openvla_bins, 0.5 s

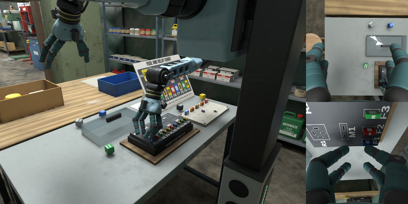R -30 117 761, -22 97 7, 76 21 -62, 25, tips 18 -21 131, 19 21 131, -19 20 131, -19 -20 130. L -286 -141 661, -34 71 62, 67 -29 69, 112, tips 19 66 131, 19 -66 131, -19 -66 131, -19 66 131. Base. Camera 491, 0 -92 -38

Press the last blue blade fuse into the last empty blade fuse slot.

129 123 128 129 126 128 81 128 125 129 128 133 128 128 132 128 128 124 128 128 128 128 128 128 128 255 128 128 128 128 128 128 128 128 128 128 128 128 128 128 128
